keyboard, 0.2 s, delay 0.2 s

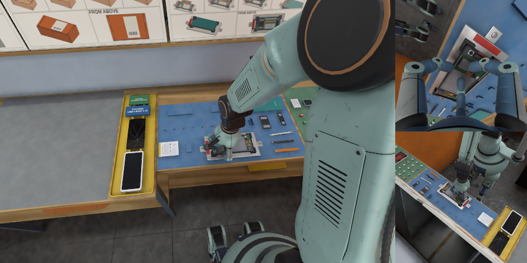R 102 636 321, 0 100 0, -12 1 99, 31, tips 0 -24 132, 20 12 132, -20 12 132. Base. Camera 1488, 0 85 53, 100 0 0

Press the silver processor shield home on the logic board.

> x1
